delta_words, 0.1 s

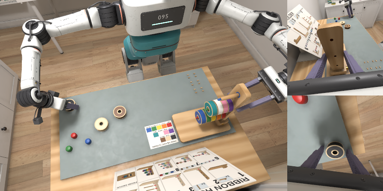R -387 770 370, 9 94 33, -96 0 27, 79. L 363 603 303, -79 57 -21, -25 0 97, 60. Base. Camera 799, -1 88 48, 100 1 0

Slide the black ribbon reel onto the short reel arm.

R down 2 tipaway 0 close 40 L right 0 tipaway 0 close 10 B500500500
